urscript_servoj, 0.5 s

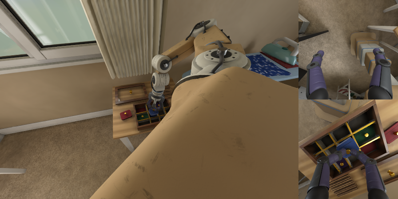R joints 77 79 -110 133 -59 -20 121, 205 -362 96, 2 14 -99, 96 26 6, 7, tips 0 -12 145, 0 11 146. L joints 125 44 -107 122 -84 24 -105, 330 290 320, 0 0 -100, 0 -100 0, 126, tips 0 75 146, 0 -74 147. Torso joints 554. Base. Head -58 54. Camera 56 -63 655, 31 -50 -81, -85 -53 0
servoj([1.3443, 1.3769, -1.9183, 2.3190, -1.0246, -0.3452, 2.1147]) # right
rq_move(241) # right
set_thumb([0.000, -0.012, 0.145]) # right
set_index([0.000, 0.011, 0.146]) # right
servoj([2.1776, 0.7757, -1.8671, 2.1252, -1.4633, 0.4241, -1.8310]) # left
rq_move(0) # left
set_thumb([0.000, 0.075, 0.146]) # left
set_index([0.000, -0.074, 0.147]) # left
set_torso([0.554])
set_base([0.000, 0.000, 0.0000])
set_head([-1.0122, 0.9369])

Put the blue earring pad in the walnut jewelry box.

servoj([1.3099, 1.3869, -1.9262, 2.3005, -0.9675, -0.3627, 2.1431]) # right
rq_move(255) # right
set_thumb([0.000, 0.008, 0.135]) # right
set_index([0.000, -0.019, 0.128]) # right
servoj([2.1781, 0.7759, -1.8666, 2.1270, -1.4634, 0.4239, -1.8295]) # left
set_base([0.000, 0.000, -0.0004])
set_head([-1.0109, 0.9368])
